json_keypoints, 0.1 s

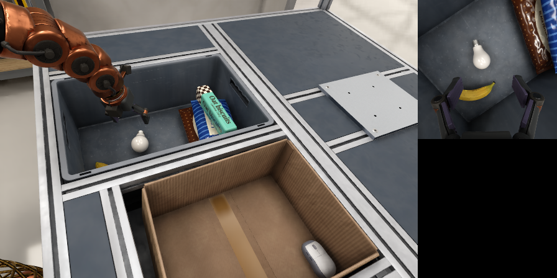R 576 311 185, 27 17 -95, 85 -51 15, 84. Camera 505 -291 778, 33 57 -75, 91 -40 9
{"arm": {"points": [544.2, 291.2, 298.7, 532.0, 337.9, 177.1, 620.2, 284.2, 192.4]}}

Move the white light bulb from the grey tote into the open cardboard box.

{"arm": {"points": [542.2, 293.9, 249.5, 521.0, 340.9, 126.6, 624.2, 291.0, 144.6]}}
